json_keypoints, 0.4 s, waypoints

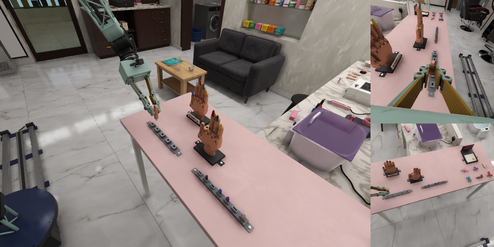R 864 -315 930, 0 -75 -66, -100 0 0, 17. Camera 571 -895 1395, 49 58 -65, 79 -62 3
{"arm": {"points": [863.4, -224.9, 1008.4, 882.5, -315.3, 929.6, 845.0, -315.4, 929.6]}}

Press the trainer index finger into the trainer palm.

{"arm": {"points": [914.4, -343.9, 1083.1, 929.4, -434.6, 1004.6, 900.5, -434.7, 1004.5]}}
